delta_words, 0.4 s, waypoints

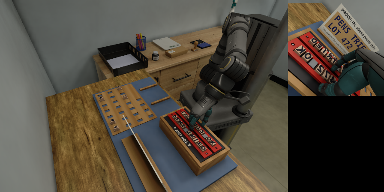R 178 449 364, -1 100 -1, -89 -1 -46, 18, tips 20 14 105, 17 61 105, 5 28 69. Base. Camera 550, -1 65 76, 100 1 0

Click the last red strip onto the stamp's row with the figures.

R up 12 away 2 ccw 1 tipright 1t500500500i500500500m500500500 B500500500
